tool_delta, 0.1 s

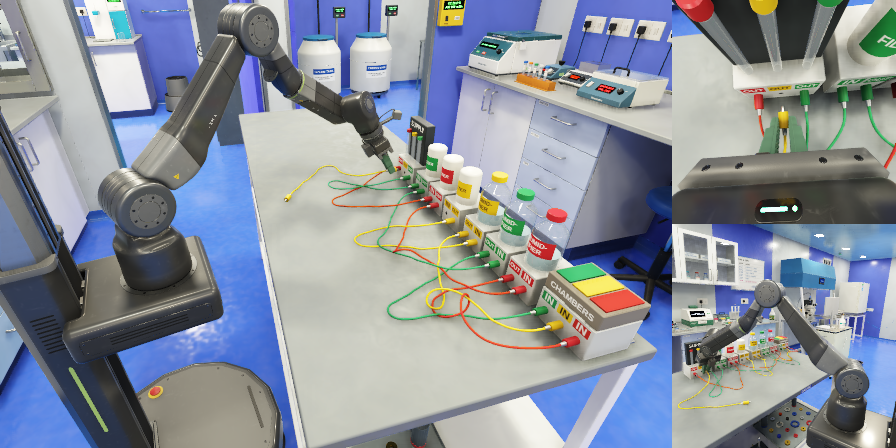R 160 494 1117, 45 88 12, 26 0 -97, 13. Base. Camera 547, -1 53 85, 100 2 0

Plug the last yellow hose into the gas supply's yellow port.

R506499505500500500487 B500500500
